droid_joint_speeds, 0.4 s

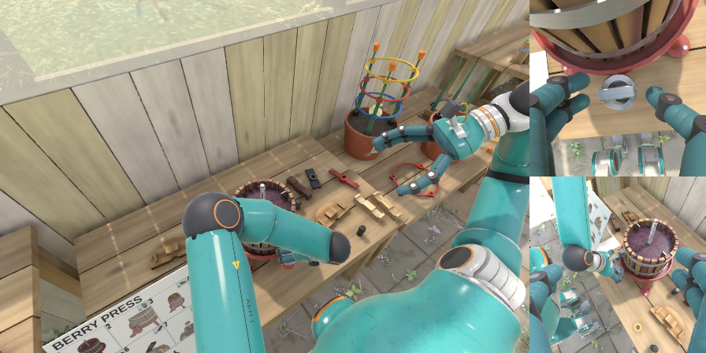R joints 46 86 47 128 132 -89 102, 292 -227 536, 40 70 -59, 87 -50 0, 109, tips 0 -64 146, 12 62 147, -12 62 147. L joints 137 17 -105 117 -103 71 29, 373 -66 175, 48 6 -88, -18 -97 -17, 54, tips 0 36 146, 12 -34 147, -12 -35 147. Torso joints 426. Base. Camera 136 176 905, 56 -35 -75, -54 -84 -1

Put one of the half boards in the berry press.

[0.06, -0.25, -0.85, -0.36, 0.04, -0.44, -1.38, 0.35, 0.000, 0.020, 0.000, 0.000, -0.041, 0.000, 0.000, -0.041, 0.000, 0.17, 0.63, 0.13, 0.30, 0.28, -0.01, -0.39, 0.49, 0.000, 0.011, 0.000, 0.000, -0.014, 0.000, 0.000, -0.011, 0.000, 0.001, 0.000, 0.000, 0.000]
